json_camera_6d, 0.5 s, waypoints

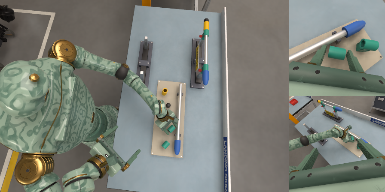R -69 165 623, 54 -38 75, 70 69 -16, 110. L 160 195 1001, 43 66 62, -73 66 -19, 57. Base. Camera 1933, 0 -28 -96
{"right": {"position": [-0.069, 0.165, 0.623], "rotation": [0.462, -0.615, -0.639, 0.703, 0.693, -0.159], "gripper": 0.110}, "left": {"position": [0.160, 0.195, 1.001], "rotation": [0.529, 0.371, -0.763, -0.731, 0.655, -0.189], "gripper": 0.057}, "base": [0.000, 0.000, 0.000]}

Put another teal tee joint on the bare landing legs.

{"right": {"position": [-0.069, 0.165, 0.623], "rotation": [0.461, -0.615, -0.639, 0.703, 0.693, -0.159], "gripper": 0.110}, "left": {"position": [0.163, 0.201, 1.008], "rotation": [0.528, 0.370, -0.764, -0.731, 0.656, -0.187], "gripper": 0.057}, "base": [0.000, 0.000, 0.000]}
